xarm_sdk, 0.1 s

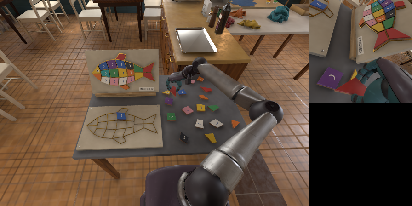R 628 -1 66, 1 0 -100, 42 91 0, 30, tips 15 23 124, 24 69 126, 6 66 125, -10 42 56, -22 42 51. Base. Head -3 52. Camera 18 148 705, 62 -3 -79, -5 -100 0
arm.set_servo_cartesian([628.0, -1.0, 66.1, 180.0, 0.6, 154.9])
arm.set_gripper_position(268)
arm.move_thumb(14.9, 22.6, 124.3)
arm.move_index(23.8, 69.3, 125.8)
arm.move_middle(6.4, 66.4, 124.9)
arm.move_ring(-10.5, 42.5, 56.0)
arm.move_little(-22.1, 41.5, 50.8)
base.move(0.0, 0.0, 0.0)
head.move(-2.8, 51.7)

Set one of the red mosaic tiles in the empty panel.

arm.set_servo_cartesian([587.5, 14.7, 65.4, 180.0, 0.0, 176.9])
arm.set_gripper_position(139)
arm.move_thumb(16.6, 35.7, 121.4)
arm.move_index(22.7, 60.3, 123.7)
arm.move_middle(6.2, 61.4, 123.1)
arm.move_ring(-10.7, 42.7, 55.8)
arm.move_little(-21.3, 40.7, 51.2)
base.move(0.0, -0.1, 0.0)
head.move(-3.0, 51.7)
